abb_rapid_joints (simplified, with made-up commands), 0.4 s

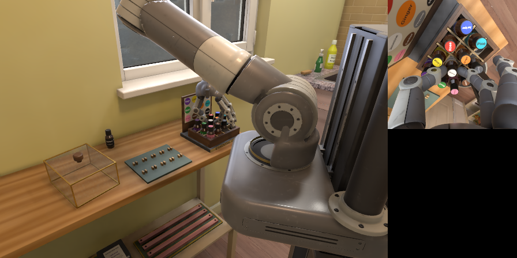R joints 8 60 -72 111 41 75 49, 297 -436 94, -6 1 -100, -100 -5 6, 22, tips 0 -24 175, 30 95 176, 0 21 177, -30 95 177. Torso joints 817. Base. Camera 117 515 543, 23 -86 -45, -97 -25 -1
MoveAbsJ [7.7,60.2,-72.1,111.2,41.4,75.3,48.8], v10, fine, tool0;
g_MoveTo 21.6;
Set_thumb [0.0,-23.9,175.2];
Set_index [30.3,94.5,176.0];
Set_middle [0.0,21.0,177.4];
Set_ring [-30.3,94.5,176.6];
Set_torso [817.0];
Set_base [0.0,0.0,0.0];

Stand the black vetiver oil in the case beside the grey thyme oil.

MoveAbsJ [6.1,55.8,-74.7,115.1,39.7,74.7,46.4], v100, fine, tool0;
g_MoveTo 22.0;
Set_thumb [0.0,-23.7,175.2];
Set_index [30.3,94.1,176.1];
Set_middle [0.0,21.8,177.6];
Set_ring [-30.3,94.4,176.7];
